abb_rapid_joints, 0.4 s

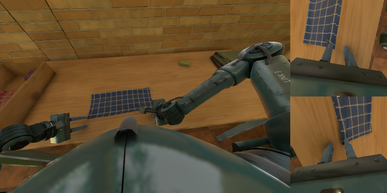R joints 88 33 -125 136 26 -73 29, 355 -87 33, 54 16 -83, 84 1 55, 32. L joints 49 93 -89 132 56 -18 -47, 340 267 33, 48 -47 -74, -83 1 -55, 32. Torso joints 373. Base. Head -8 52. Camera 103 -10 494, 61 -9 -79, -14 -99 0
T_ROB_R: MoveAbsJ [88.3,33.3,-124.8,136.5,25.6,-72.8,28.8], vmax, fine, tool0;
T_ROB_R: g_MoveTo 32.2;
T_ROB_L: MoveAbsJ [48.9,92.7,-89.2,132.0,55.9,-17.8,-47.4], vmax, fine, tool0;
T_ROB_L: g_MoveTo 32.3;
Set_torso [373.0];
Set_base [0.0,0.0,0.0];
Set_head [-8.0,52.0];

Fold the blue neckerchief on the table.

T_ROB_R: MoveAbsJ [94.9,33.9,-120.8,137.3,42.4,-72.0,24.2], vmax, fine, tool0;
T_ROB_R: g_MoveTo 32.3;
T_ROB_L: MoveAbsJ [54.0,91.1,-83.8,138.9,54.6,-39.0,-36.1], vmax, fine, tool0;
Set_torso [371.2];
Set_base [0.1,-0.1,0.0];
